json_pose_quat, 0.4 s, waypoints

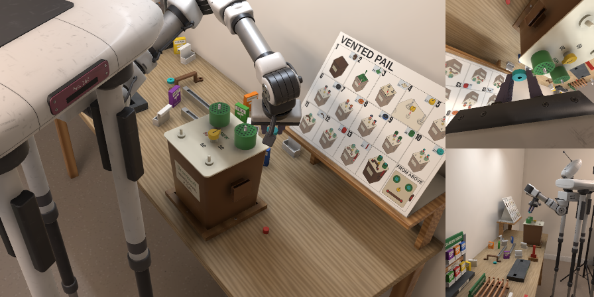R 438 -355 335, 43 22 -88, -47 88 -1, 28. Base. Camera -485 -723 1117, 66 36 -65, 49 -87 1
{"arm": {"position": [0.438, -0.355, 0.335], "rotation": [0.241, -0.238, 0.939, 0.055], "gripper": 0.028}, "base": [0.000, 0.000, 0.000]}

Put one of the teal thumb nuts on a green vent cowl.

{"arm": {"position": [0.451, -0.281, 0.347], "rotation": [0.235, -0.291, 0.924, 0.074], "gripper": 0.000}}
